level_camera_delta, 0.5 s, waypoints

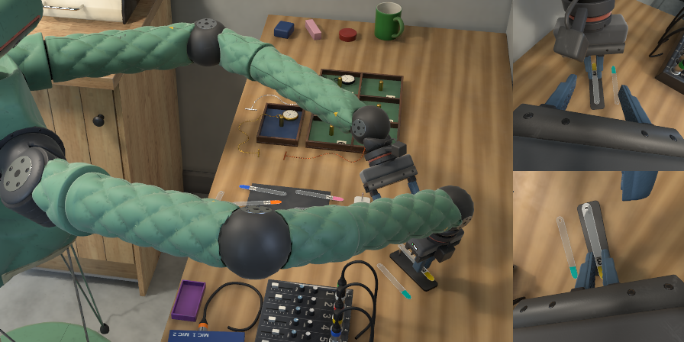R 354 1313 1313, -12 97 22, 86 -1 51, 12. L 313 1225 1372, 33 66 -68, -94 18 -29, 69. Camera 1353, 0 63 78, 100 0 0

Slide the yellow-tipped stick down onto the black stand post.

R500512500497500498488 L500500500
